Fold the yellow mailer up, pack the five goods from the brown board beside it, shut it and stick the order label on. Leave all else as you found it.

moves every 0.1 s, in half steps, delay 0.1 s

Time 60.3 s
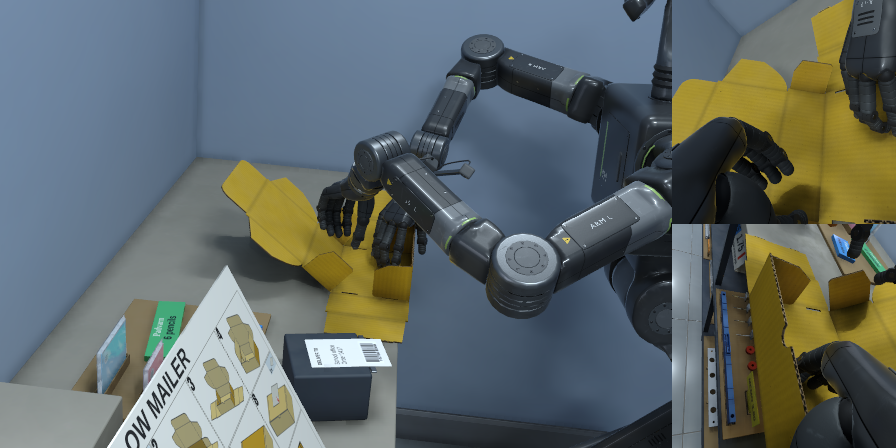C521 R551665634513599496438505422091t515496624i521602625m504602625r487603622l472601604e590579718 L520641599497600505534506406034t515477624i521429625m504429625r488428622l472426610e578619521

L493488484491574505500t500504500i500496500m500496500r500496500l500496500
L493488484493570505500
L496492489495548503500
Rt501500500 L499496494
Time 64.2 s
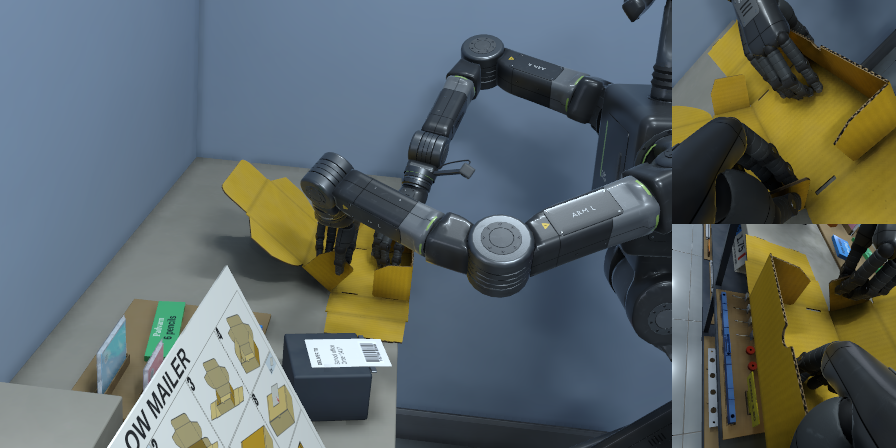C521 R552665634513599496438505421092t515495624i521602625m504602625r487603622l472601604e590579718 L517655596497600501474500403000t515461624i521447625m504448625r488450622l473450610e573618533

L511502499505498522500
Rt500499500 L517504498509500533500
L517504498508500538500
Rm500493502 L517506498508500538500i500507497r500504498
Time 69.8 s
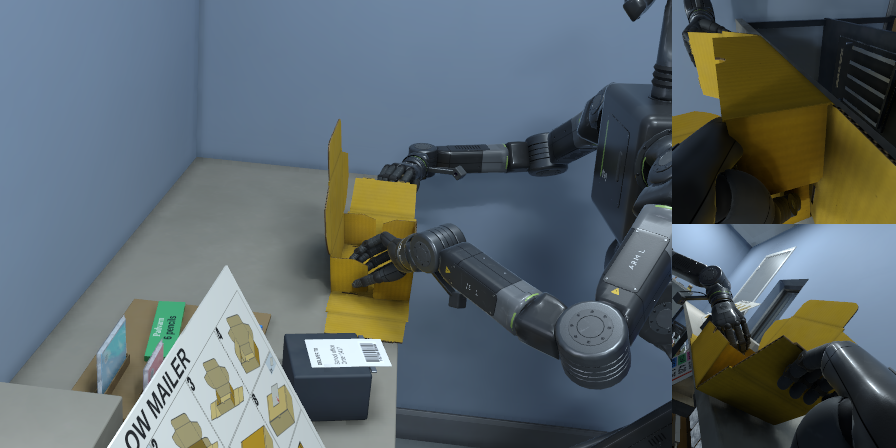C521 R547653677472565429476424440058t515510625i521584626m504583625r488584622l473586610e639635735 L527662596425563519475500403000t515461624i521447625m505449625r487451621l473451609e603636504

R483460432500482500500t500492500i500508500m500511500r500508500l500504499
R484476433500482500500t500491500i500509500m500514500r500509500l500507497
R485494442500484500500t500492500m500511500
R486508447501486498500t500497500m500501500r500502500l499506498
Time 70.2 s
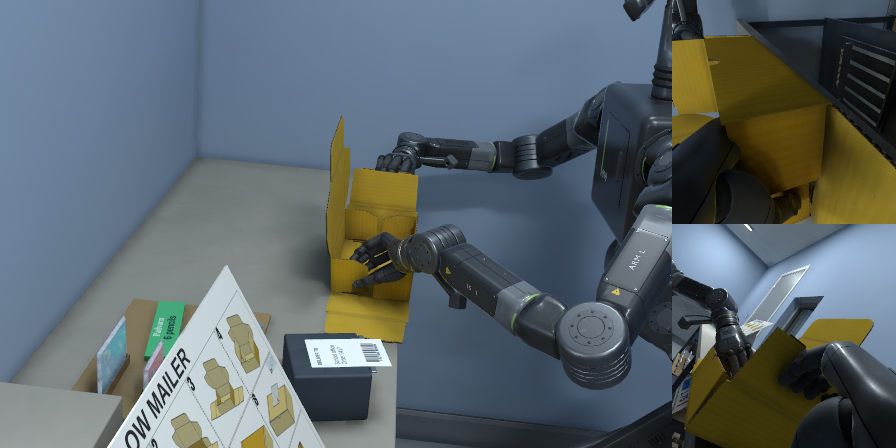C521 R545645664480565426484424438071t515504625i521589626m504592626r488590622l474587610e629636730 L527662596424562520475500403000t515461624i521446625m505449625r488452621l473451609e603636504

R486520453504492498500t500499500i500504499m500497500r500501500l499504498
R490524456507496498500t500501500i500500499m500498500r500498500l499501500e475504483
R491520460517498498500i500501500l499502499
R492514462527496496500t500508501i499497501m500498500r500496500l499500500 Li499509496
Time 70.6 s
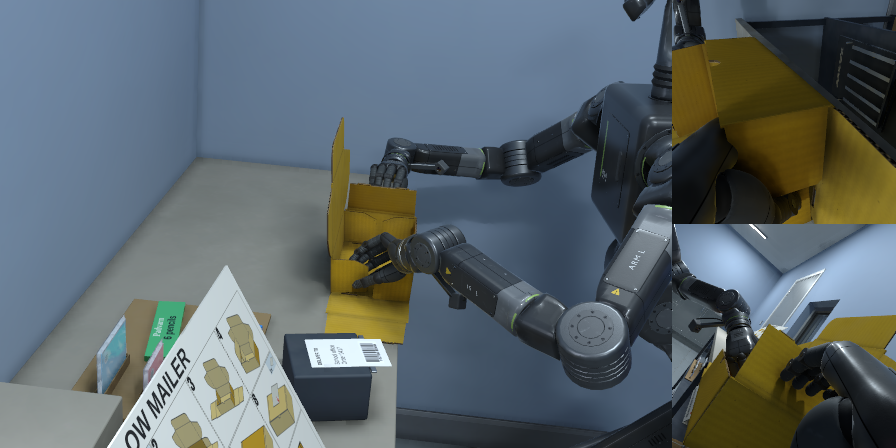C521 R542648655486566426488425435078t515501625i521593625m504594625r488593622l473591608e622638725 L526662596424562519475500403000t515461624i521446625m505449625r488452620l473451609e603636504

R492506465535498495500t501520500i499491501m500494500
R493506471539498496500t501523499i499488500m500493500r500497500l499500500
R492506478542500498500t502528496i500484500m500492500r500498500l500501500
R494508485541502500500t499490499i500499499m500497500r500497500l499500500
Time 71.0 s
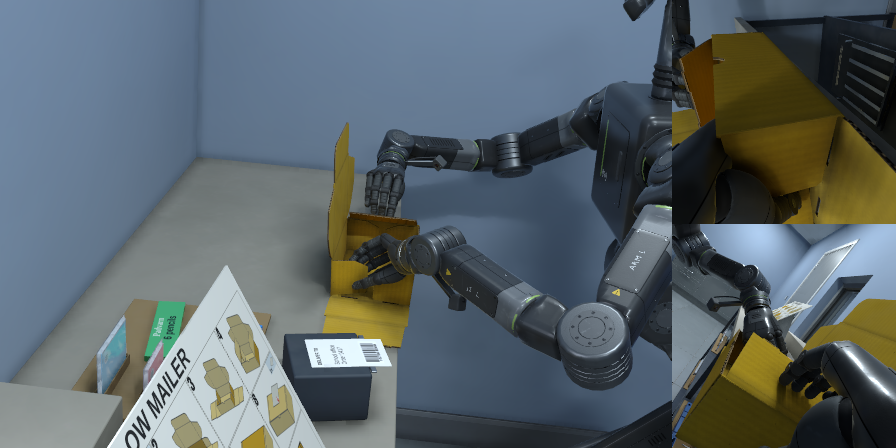C521 R541651648490581442487441420056t516517625i521587626m504589625r488590622l473589609e615633725 L526663596424562519475500403000t516460624i521445625m505449625r488452620l473451609e604636504

R494510488540504504500t499483500r500498500l500501500
R493512489539504506500t499484501i500500499m500497500r500494500l499497500
R493516489537504512500t500493500i500501500m500499500r500498500l500499500e476468501
R492522494535504518500t500501500i500499500m499500500r500498500
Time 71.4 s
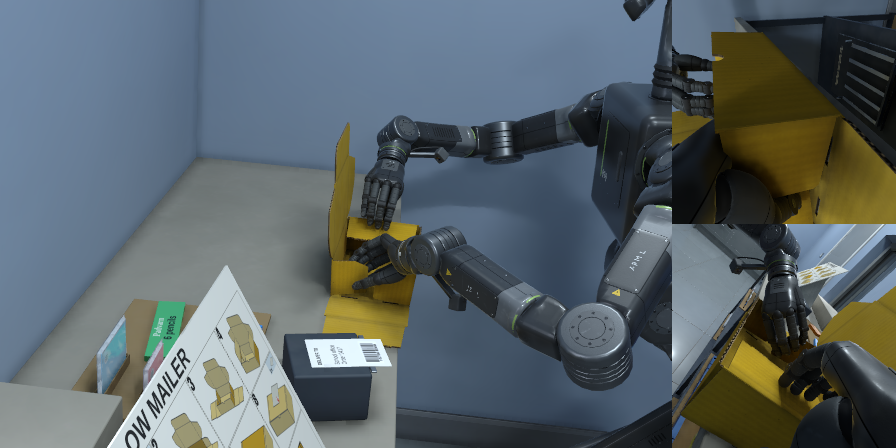C521 R539653646488593466487465407060t515510624i521585625m504586625r488586622l472589609e610626726 L526663596424562519475500403000t516460624i521445625m505449625r488452620l473451609e604636504

R490530500532502524500t500507500i500497500m500499500r500496500l500497499
R489536504529502528500t500509500i500495500
R484538510525502530500
R483536517520502529500t500505499i500493500m500497500r500496500l499498499
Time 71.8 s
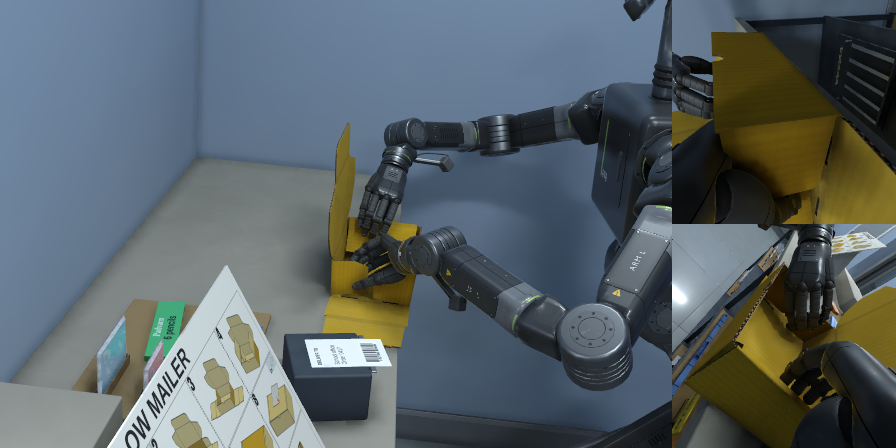C521 R536659646473596488489484402055t515515624i521586625m504585625r488582622l473582610e607623726 L526663596424562519475500403000t516460624i521445625m505449625r488452620l473451609e604636504

R484530520515502523500t500504499i500493500m500497500r500496500l500497500
R488522518509502515500t500505499i500492500m500496500r500496500l500497500
R491510514t500505500i500492500m500496500r500498500l500497500
R495506509t500506500i500491500
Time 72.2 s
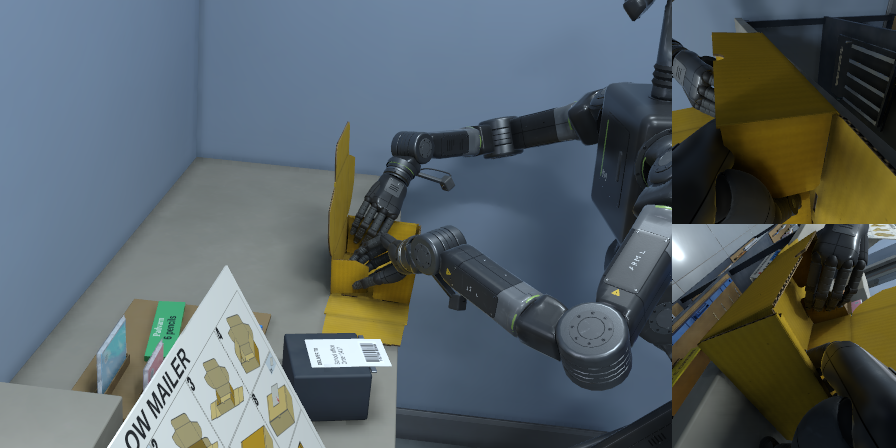C521 R533664650458591498489493401046t515521623i521583625m504582625r488578622l473579609e609624727 L527663596424562519475500403000t516460624i521446625m505449625r488451621l473451609e603636504

Rt501505500m500496500l500498500
Rt501506499i499490500m500496500r500498500l500498500
Rt501505498i499490499m500496499
R501504506503500500500t500507498i499487499m500494499r500498499l500497500
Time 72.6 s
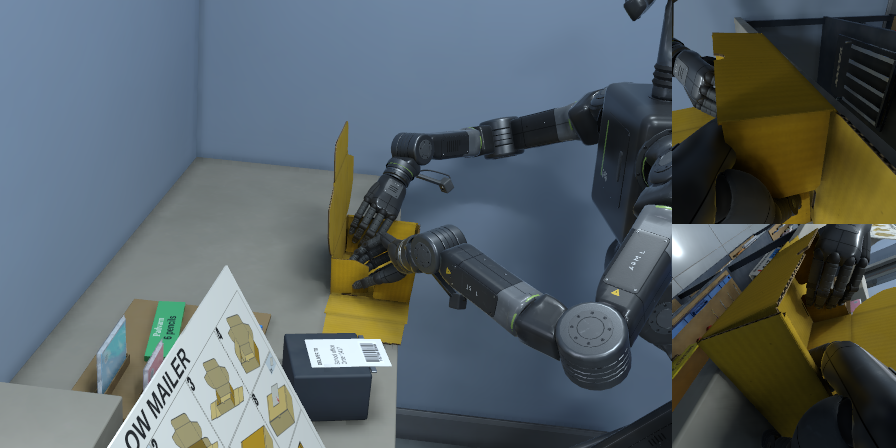C521 R532665650457590498489492401038t516528623i521581625m504580625r488578622l473577609e610624727 L527663596424562519476499403000t516460624i521446625m505449625r488451621l473451609e603636505

Rt500507498i500487498m500494499r500497499l500497500 Lt501486495i499508497l501501500
Rt500506499i500487499m500494500
Rt500506499i500487498m500494499l500497500
Rt500506499i500486498m500494499r500498500
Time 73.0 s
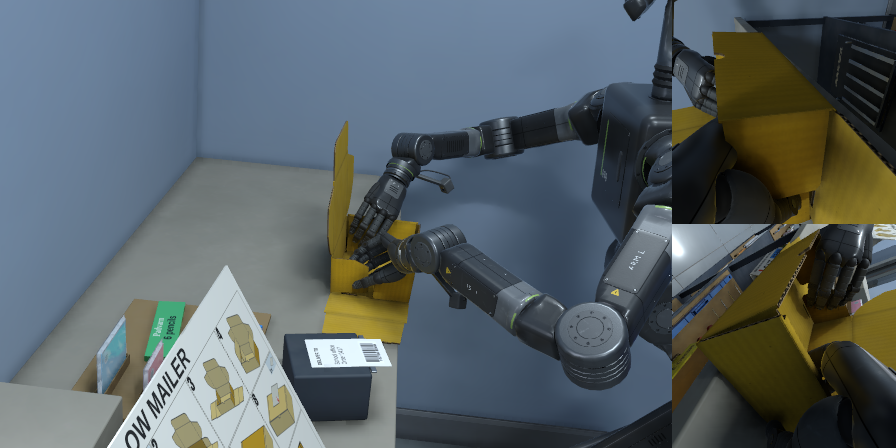C521 R532665650457590498490493401026t516535621i521577625m504576625r488575621l473574609e610624727 L527663596424563519476499403000t515461624i520447625m505449625r488451621l473451609e603637505

Rt500507498i500485498m500494499l500497500
Rt501508497m500494499
Rt501510497i499485498m500494499r500498500l500498500
Rt501511496i499484497m500494499 Lt501485494i500506498
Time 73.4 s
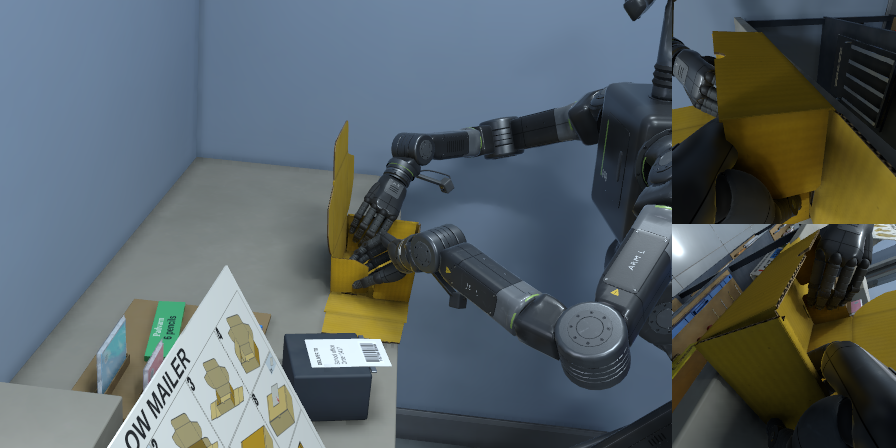C521 R532665650457590498490493401022t516537621i521575625m504574625r488573621l473571609e610624727 L527663596424563519476499403000t515461624i520447625m505449625r488451621l473451609e603636505

Rt501512496r500498500
Rt501513495i500483496m500493498r500498500
Rr500498500
Rt502515494i500482496r500498500
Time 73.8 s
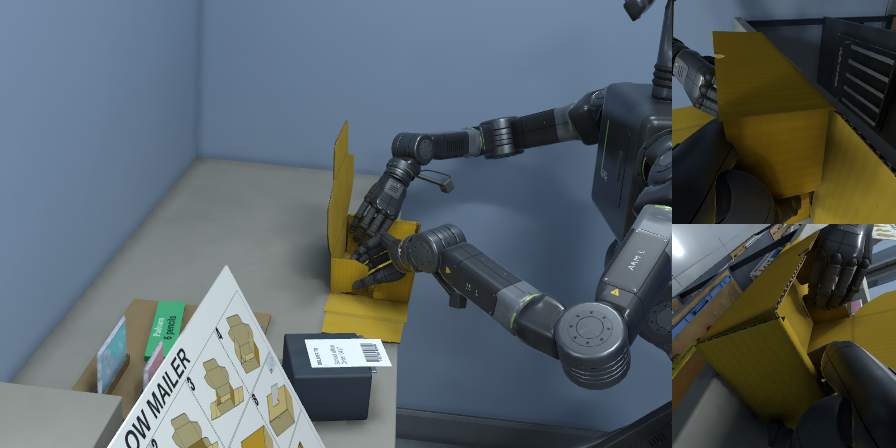C521 R532665650457590498490493401021t516537621i521574625m504573625r488571621l473570609e610624727 L527663596424563519476499403000t515461624i520447625m505449625r488451621l473451609e603636505

Rt502516493r500498500
Rt502518492i499480495m500491498r500497500l500498500
Rt502519492
Rt502519491i499481495m500492498r500497500l500498500
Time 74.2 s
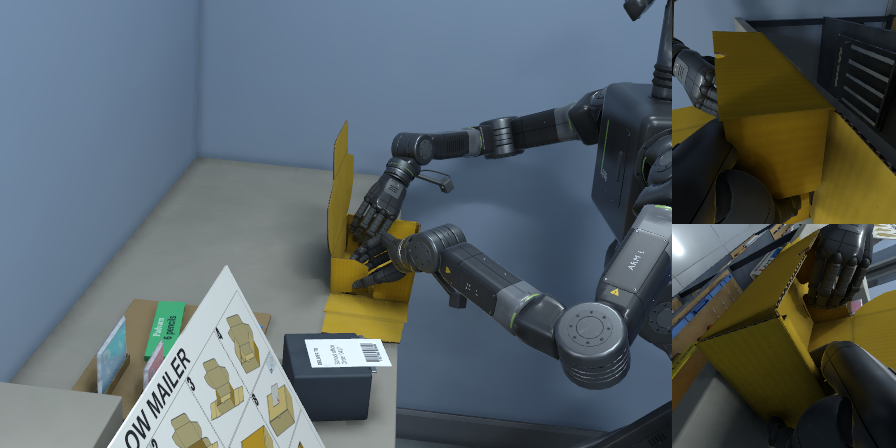C521 R532665650457590498490493401018t516538621i521572625m504571624r488570621l473569609e610624727 L527663596424563519476499403000t515461624i521447625m505449625r488451621l473451609e603636505

Rt502521491i500482496m501493499r500497499l500498500
Rt503521490i500483496m501493499r500496499l500498500
Rt503521490l500497500
Rt503521490i499484496m500493499l500497500
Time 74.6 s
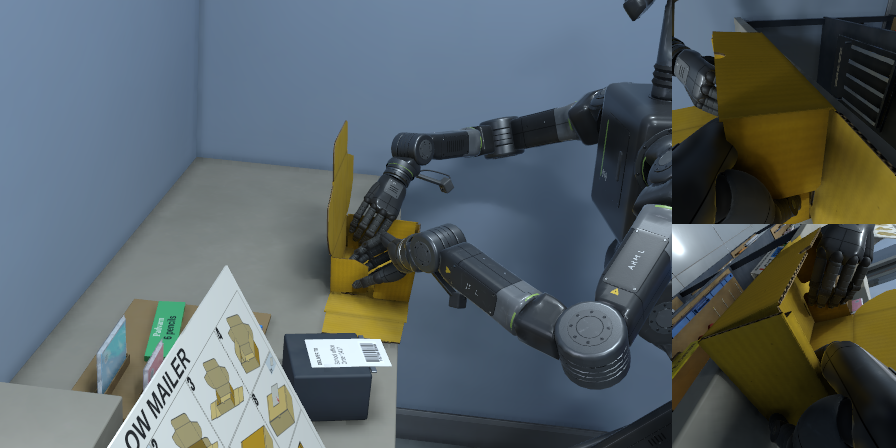C521 R532665651457590499489493401009t516542620i521566625m504566624r488567621l472567609e610624727 L527663596424563519475499403000t515461624i521447625m505449625r488451621l473451609e603636505

Rt502515493m500494498l500497500
Rt502517493i499486496m500493498
Rt503519491i499485495r500498500
Rt503520490i499485495m500493498l501498499
Rt503521489i499484494m500492497
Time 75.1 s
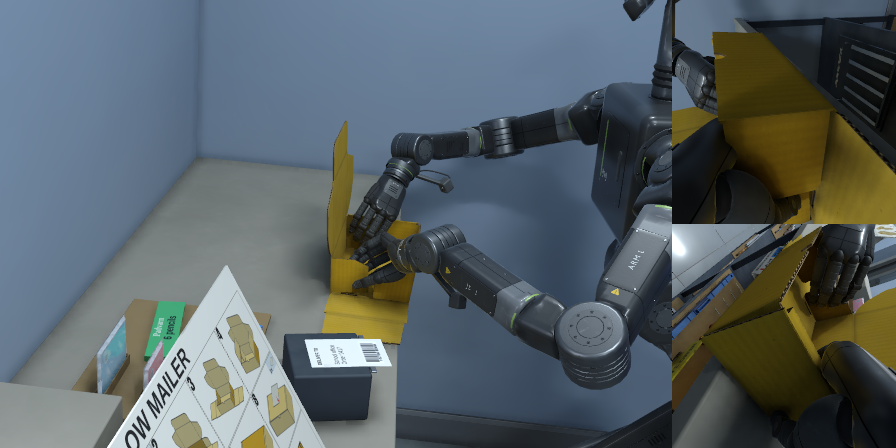C521 R532665651457590499489494401003t516544620i521563625m504564624r487565621l472565609e610624727 L527663596424563519475499403000t515461624i521447625m505449625r488451621l473451609e603636504

R498500499499502507500t502515493i500487496m500493498
R498502499502502520500t502511496i500489497m500495498r500499500l500499500
R500502500503502528500t501509497i500491498l500499500
R500506500504502534500t501507498i499492498m500496499l500499500
R499512502504504534500t501507498i499494498m500497499
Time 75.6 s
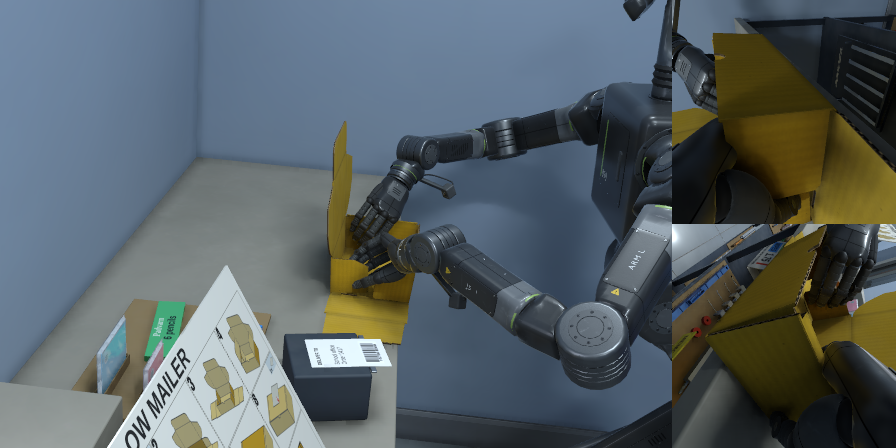C521 R532665651448586500489493401004t516543621i521562625m504563625r487565621l472565609e612625728 L527663596424563519475499403000t515461624i521447625m505449625r488451621l473451609e603636504

R497520503504504537500
R498524506505502529500t499505498i500498499m500499499
R501526506503498518500t499502499i501501501m500501500r500501500l500501500 Lt501486495l501502499
Rt499501499i501502501m500502500r500502500
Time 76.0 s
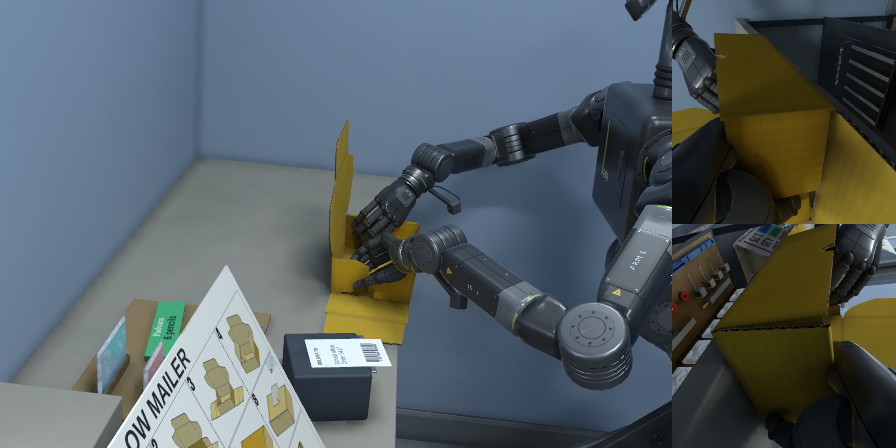C521 R531664650433574503488492401006t518540622i521561625m504562624r487564621l473564609e617629729 L527662596424562519475499403000t515461624i521447625m505449625r488451621l473451609e603636504

Rt499500499i500503500m500503500r500503500l500503500
Rt499500499i500503500m500503500r500503500l500503500
Rt499499499i500504500m500503500r500503500l500504500
Ri500502500m500501500r500501500
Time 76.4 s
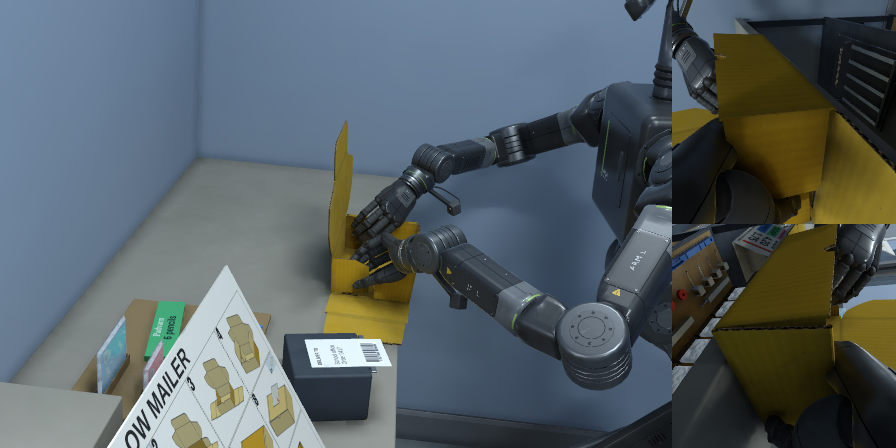C521 R530664650432574502488492401011t518538622i521563625m504565624r487567621l473567609e617629729 L527662596424562519475499403000t515461624i521447625m505449625r488451621l473451609e603636504

Rm500499500r500499500
R502522510505498509500t499494501i500503500m500501501r500500501l500503500
R503512513507500511500t499491502m500502501r500501501l500502500
R501502514508500512500t499488502i500505500m500505500r500504500l500504500
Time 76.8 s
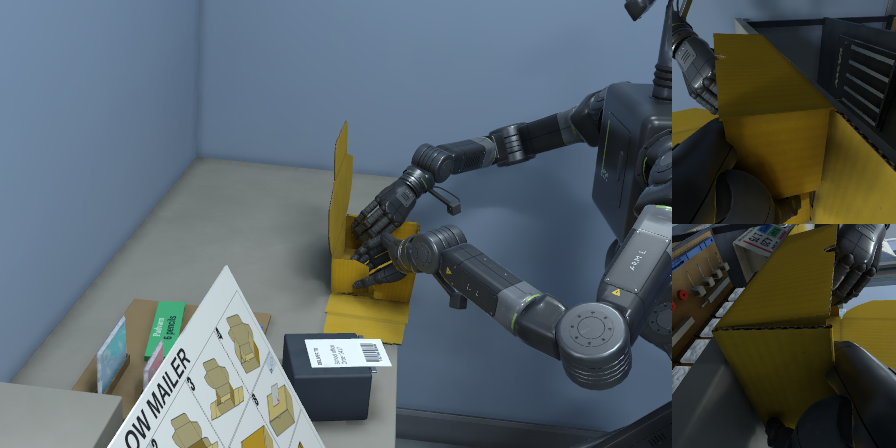C521 R530664650432574503488493401016t517535622i521567625m504566625r487568621l473571609e617629729 L527662596424563519475500403000t515461624i521447625m505449625r488451621l473451609e603636504

R503494515508498512500t499491501m500504500
Rt499494501m500503500r500503500
R501510511t499496501
R502524507501498506500
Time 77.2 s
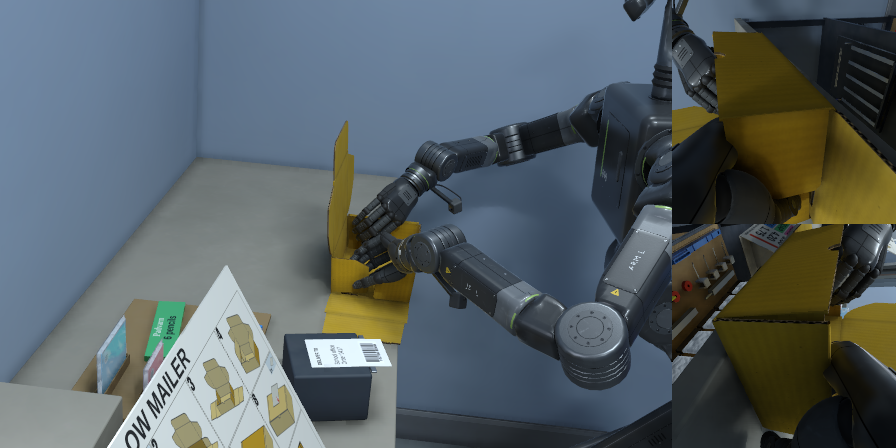C521 R531662652430571506488497401031t515524624i521571625m504571625r487571621l473574609e618628730 L527663596425563519475499403000t515461624i521447625m505449625r488451621l473451609e603636504

R502532507
R501536508
hold
R501534511
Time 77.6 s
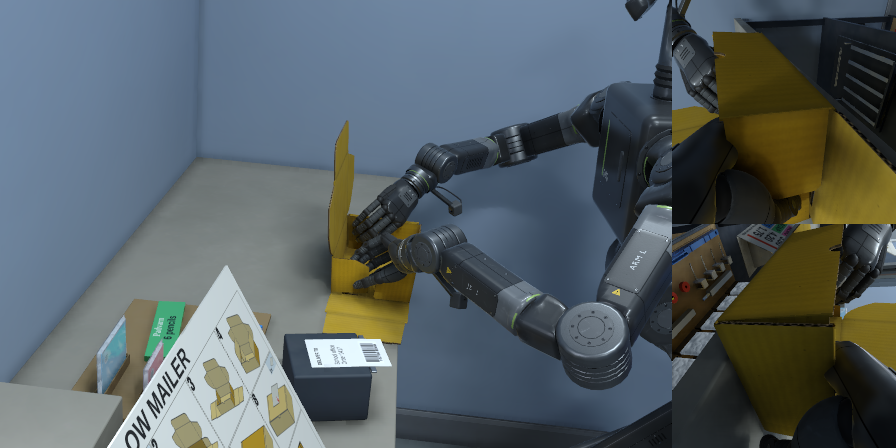C521 R531663651430571505488495401033t515522625i521571625m504571625r487572622l473574609e618629730 L527662596424563519475499403000t515461624i520447625m505449625r488451621l473451609e603636505

hold
hold
R503514503501500506500t500504500i500498500m500498500r500497500l500497500 Lt501484494
R505498497497502503500t500509500i500493500m500493500r500492500l500492500 Lt501482493i500507497
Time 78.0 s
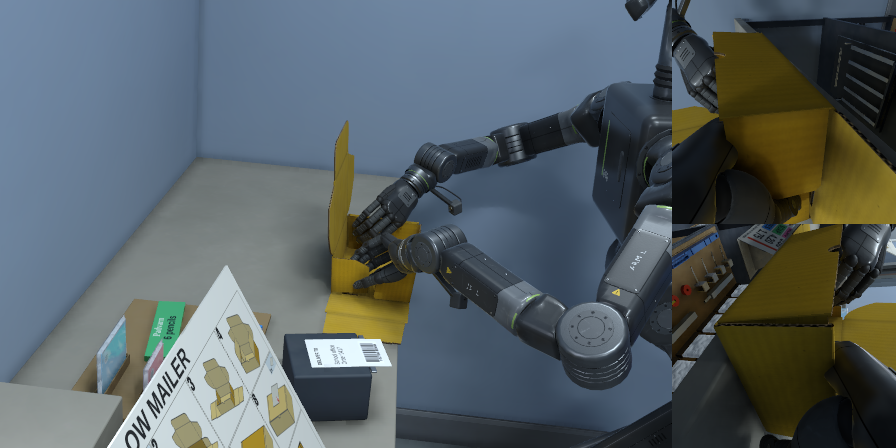C521 R531663651431572505488495401033t515522625i521571625m504571625r487572622l473574609e617629730 L527663596424563519475499403000t515461624i520447625m505449625r488451621l473451609e603636505

R504494495496502505500t500513500i500489500m500489500r500488500l500488500 Li500508497l502502499
Rt500512500i500489500m500488500r500488500l500488500
Rt500503499i499499500m500499500r500495500l500495500
R500498500t501508497i499497499m500499499r500498499l500497500 Ll501502499
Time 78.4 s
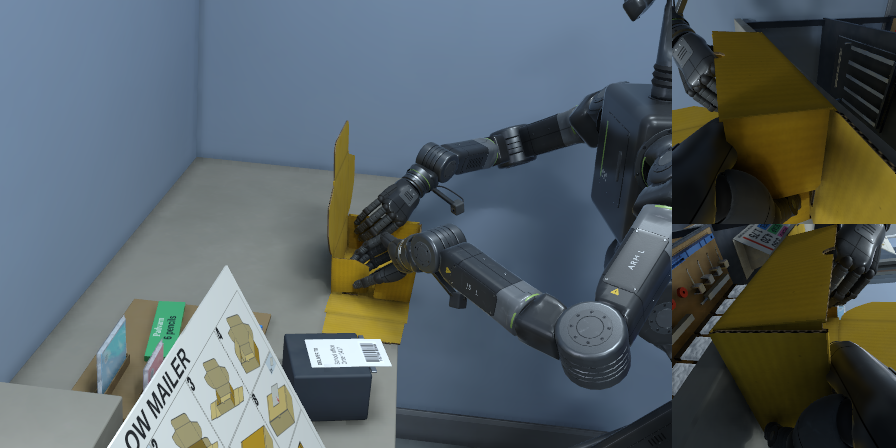C521 R532663650431573504487493401010t515535625i521560625m504560626r487560622l473561609e618629730 L527663596425563519475499403000t515461624i521447625m505449625r488451621l473451609e603636504

Rt502514494i499494497m500498498r501496499
Rt502521493i500488497m500493498r501496499
Ri500490497
Rt502517494r500496498l500498499
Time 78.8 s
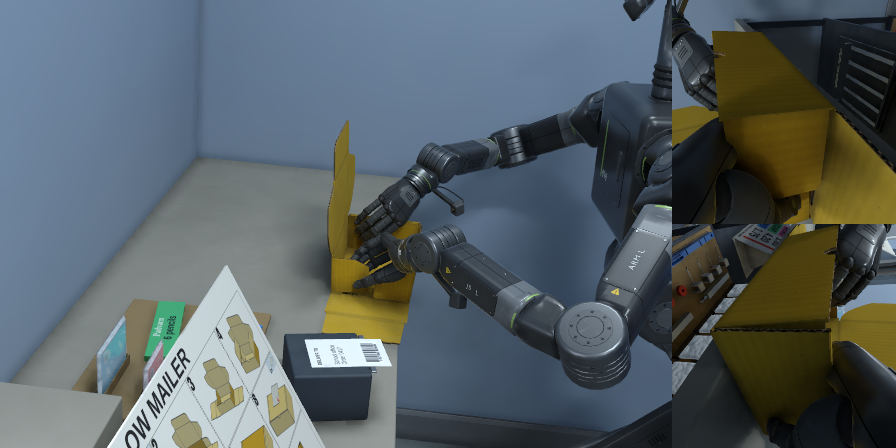C521 R532663650431572504487493401005t516539623i521558625m504559625r488560622l473561609e618630730 L527663596425563519475499403000t515461624i521447625m505449625r488451621l473451609e603636504

Ri499492497l500497499
L500506500
R498498506500496500500l500498500 L507506511500496500500
R493498515500492500500 L512506523500490500500
R491498521499488502500 L516504531502488501500
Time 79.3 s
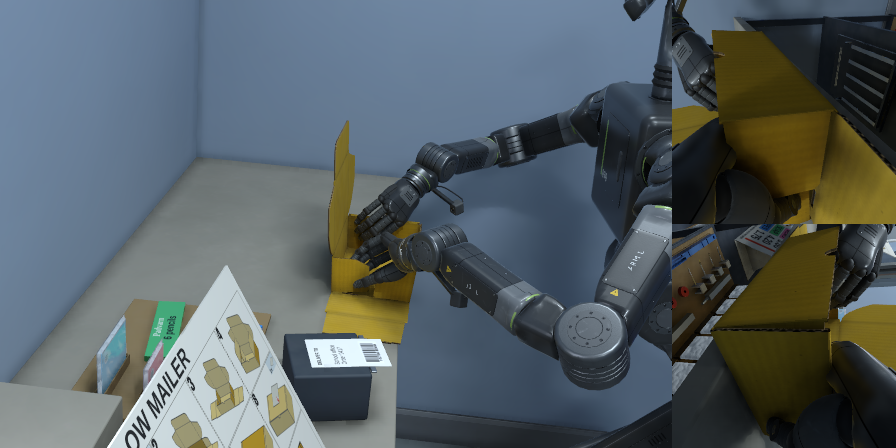C521 R531663651431572504489494401004t516539624i521558625m504559625r487560622l473560609e618629730 L527663597424563517477499403000t515461624i521447625m505449625r488451621l473451609e603637505

R492498519499488502500 L515504533503490500500
R496498512 L511504522
R499498504
R501498498t501518492r500497499l500498499 L504504501500498500500
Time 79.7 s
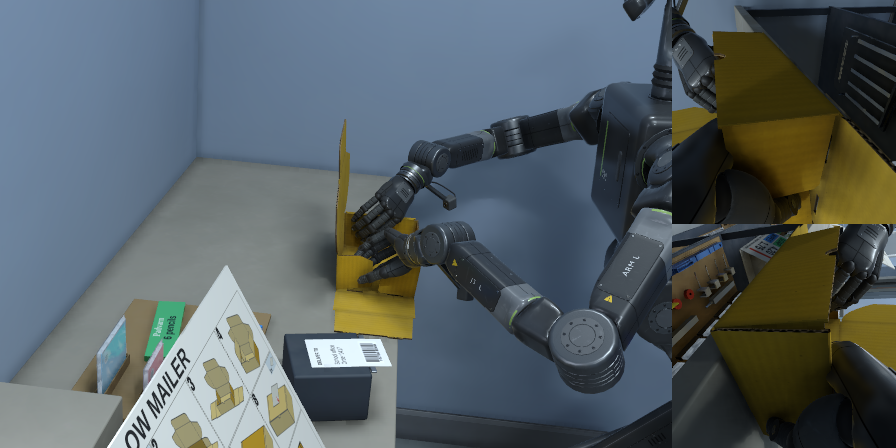C521 R530663654431572499495494400004t516539624i521558625m504559625r487560622l473560609e618625732 L529663602423563514482500402000t515461624i521446625m505449625r488452621l473452609e603642509

hold
hold
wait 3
R503496500
hold
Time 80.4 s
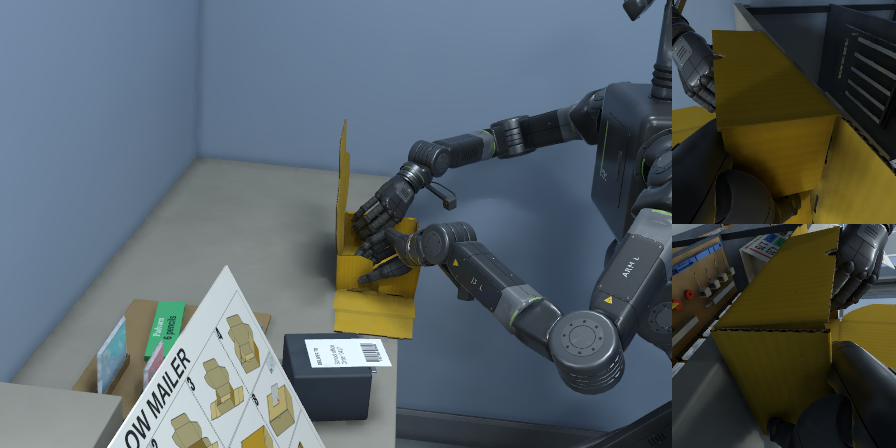C521 R530663654431572499495494400004t515539623i521558625m504559625r487560622l473560609e618625732 L529663602423562513483500401000t515461624i521446625m505449625r488452621l473452609e604642510

hold
Lt502483494i499510496l500502499
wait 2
R504496501500502503500t500509497i500496499m500498499r500498500l500499500
R506494502t500499500i500499500m500499500r500499500l500499500
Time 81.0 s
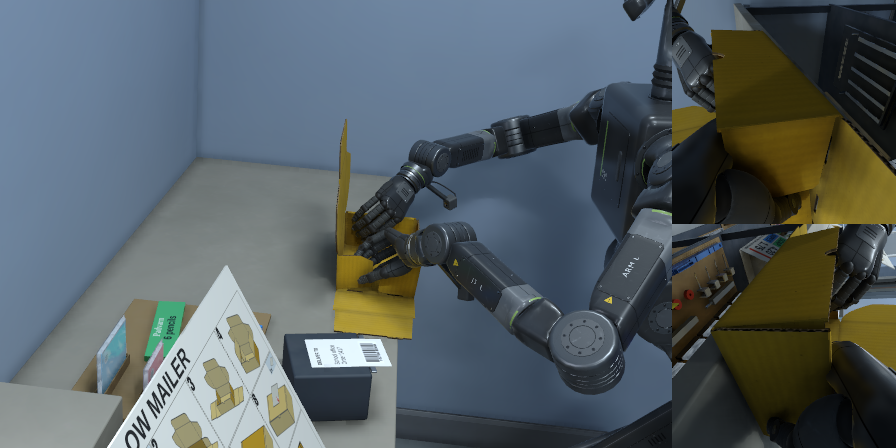C521 R530663654431572499495494400004t516539623i521558625m504559625r487560622l473560609e618624732 L529663602423562513483500401000t516460624i521446625m505449625r488452621l472452608e604642510

R506494505502502504500i500501500m500501500r500501500l500501500
R503494505502502504500 Lt501487495i499508497m500503499
R505496507503504505500i500501500m500501500l500501500 Lt500496498i500503499m500501499r500501500l501500500
R506490505504504501500 Lt500501500i500499500m500499500r500499500l500499500
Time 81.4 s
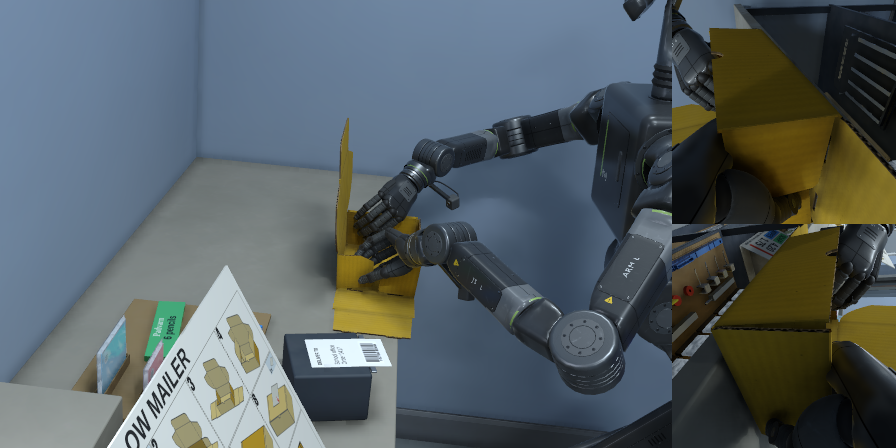C521 R531662655429570501494495400008t516537623i521560625m504560625r487561622l473561609e619625733 L529663602423562513483500401000t516461624i521446625m504449625r488451621l472452608e604642510

R509460495501502483500t500494500i500506500m500506500r500505499l500504500 Lt500501500i500498500l500499500
R513424484497502462500t500496501i500504500m500504500r500504499 Lt500501500i500497500m500498500r500498500l499498500
R516404474495504449500t500490501i500509500m500508500r500509500l500509500 Lt500502500i500497500m500497500r500497500
R520410469496504445500t499484500i500512500m500511500r500511500l500511500 Lt500505500i500494500m500493500r500492500l500494500
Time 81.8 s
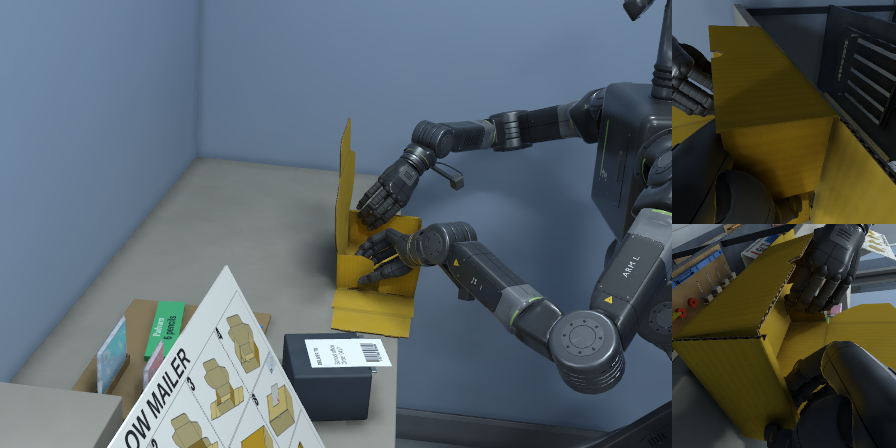C521 R533653654441581503491497400017t516532624i521564625m504565625r487565621l473565609e616621733 L529663602423563513483500401003t515463624i521444625m504447625r488450621l472450608e604642510

R518438465497508446500t499480499i500513500m500512500r501512500l500513500 Lt500513500i500490500m500488500r500487500l499483501
R513468464499512448500l500510500e435472460 Lt500516500i500485500m500485500r500484500l499481501
R509490466500516449500t500495500 Lt500514500i500487500m500487500l500481500
R506498467503516451500t500502501 L504492498t500507500m500490500r500489500l501489500
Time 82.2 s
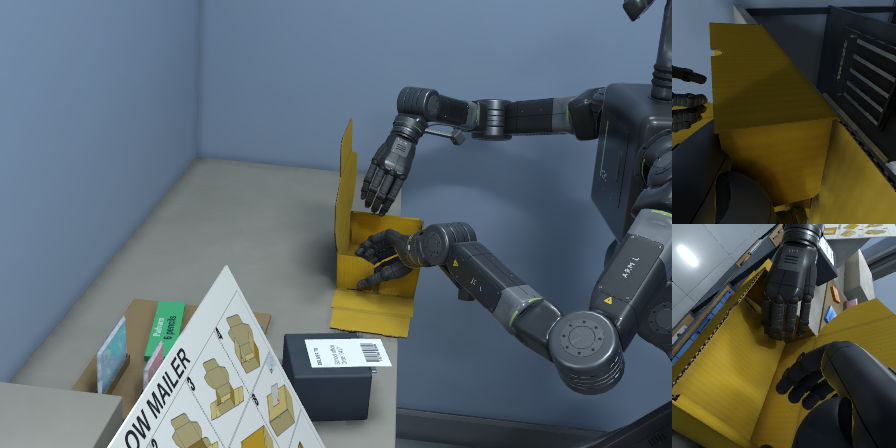C521 R537643647474597504483499401049t515513624i521577625m504577625r488577621l473579609e603614727 L529663602423563513483500401029t515476624i521432625m504434625r488435621l471433610e604642510

R507516459503514458500 L515458497t500502500r500493501l501493500
R506538451501510470500 L529422493502502501500
R505562453500506484500 L538408485505500494500r500498500
R503576458 L537422476508498483500t500501500i500499500m500499500r500498500l500498500
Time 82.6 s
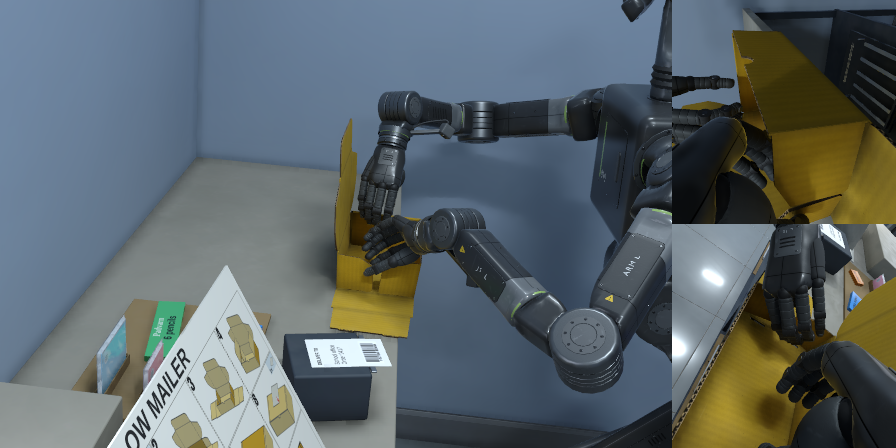C521 R539648639501600506476506403047t515516625i521578625m504578625r488578621l473580609e593613717 L533654601424563514483500402039t515480624i521426625m504426625r488427622l472424610e603640508

R501574473 L532450470517496470500
R500566487 L527470463523496459500i500498500m500498500r500498500
R500558497 L525486456528496453500t500501500i500499500
R501552498 L524488455528494453500t500502500i500499500r500498500l500499500
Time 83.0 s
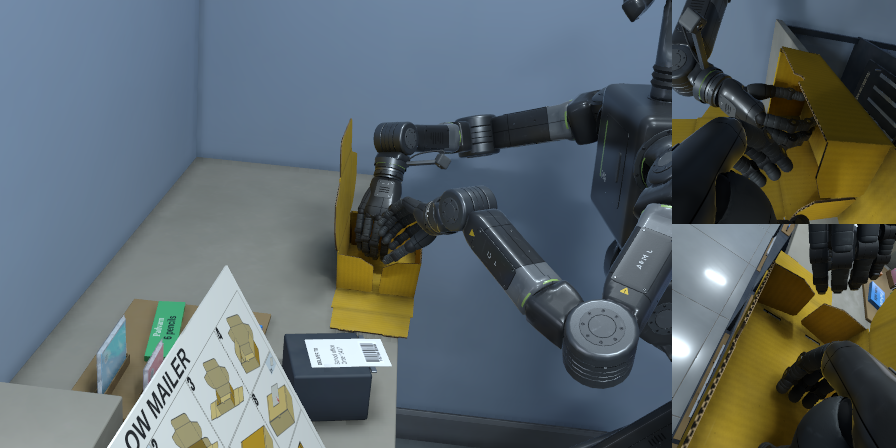C521 R539663634502600506475506403047t515516625i521578625m504578625r488578621l473580609e593621713 L540645595439576521487516402042t515481624i521425625m504425625r488425622l472422610e604634501

R503532500 L525490453528494453500i500499500
R502522504 L525490456526494452500t500502500i500498500m500499500r500498500l500498500
Ri500503501m500503501 L521494455527496450500r500499500
Ri500504502 L519496454529496451500m500498500r500499500l500498500
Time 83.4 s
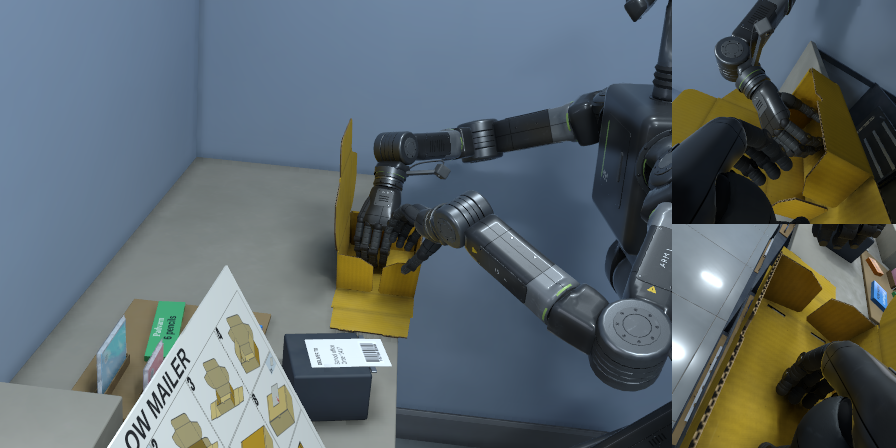C521 R539666633500600504475504403044t515516625i521575624m504575624r488578621l473580609e594623712 L546644586465587534500537407045t515483624i521423625m504424625r488423622l472421610e610629494

R503520505m500504502 L516502449530494457500t500501500
Ri500505502m500505502 L514512442529494464500
L505532427529496480500
Ri500506501m500505501 L496548412532496495500
